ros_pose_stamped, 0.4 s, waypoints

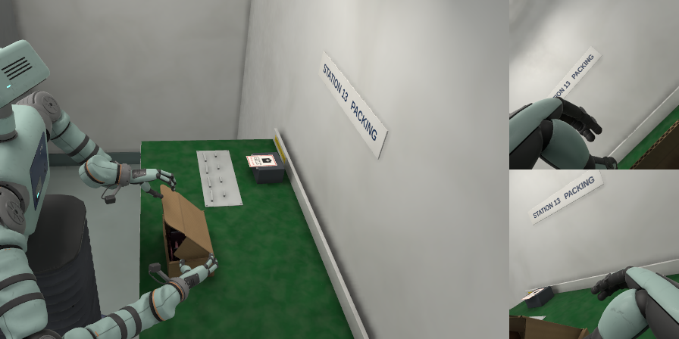R 499 -176 164, 9 93 -34, 98 -3 17, 69, tips 13 -2 104, 18 80 106, 4 80 105. L 420 -3 273, 63 2 -77, -77 -3 -63, 32, tips 13 -17 104, 18 -61 105, 3 -61 105. Base. Camera 399 -1019 1123, 21 78 -59, 98 -19 11
right_pose: {position: {x: 0.4994, y: -0.1759, z: 0.1638}, orientation: {x: -0.554, y: -0.604, z: -0.459, w: 0.344}}
right_gripper: {position: 0.0690}
right_thumb: {thumb_x: 0.0128, thumb_y: -0.0016, thumb_z: 0.1044}
right_index: {index_x: 0.0178, index_y: 0.0796, index_z: 0.1058}
right_middle: {middle_x: 0.0035, middle_y: 0.0804, middle_z: 0.1055}
left_pose: {position: {x: 0.4205, y: -0.0026, z: 0.2732}, orientation: {x: -0.680, y: 0.652, z: -0.234, w: 0.240}}
left_gripper: {position: 0.0315}
left_thumb: {thumb_x: 0.0129, thumb_y: -0.0171, thumb_z: 0.1045}
left_index: {index_x: 0.0176, index_y: -0.0611, index_z: 0.1053}
left_middle: {middle_x: 0.0032, middle_y: -0.0613, middle_z: 0.1052}
base: {forward: 0.0000, left: 0.0000, turn_left: 0.000}

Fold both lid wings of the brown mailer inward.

right_pose: {position: {x: 0.5140, y: -0.1899, z: 0.1731}, orientation: {x: -0.591, y: -0.567, z: -0.419, w: 0.393}}
right_gripper: {position: 0.0688}
right_thumb: {thumb_x: 0.0130, thumb_y: -0.0016, thumb_z: 0.1047}
right_index: {index_x: 0.0177, index_y: 0.0798, index_z: 0.1057}
right_middle: {middle_x: 0.0035, middle_y: 0.0807, middle_z: 0.1053}
left_pose: {position: {x: 0.3864, y: -0.0038, z: 0.2715}, orientation: {x: -0.655, y: 0.629, z: -0.291, w: 0.300}}
left_gripper: {position: 0.0316}
left_thumb: {thumb_x: 0.0127, thumb_y: -0.0168, thumb_z: 0.1044}
left_index: {index_x: 0.0176, index_y: -0.0613, index_z: 0.1053}
left_middle: {middle_x: 0.0031, middle_y: -0.0617, middle_z: 0.1055}
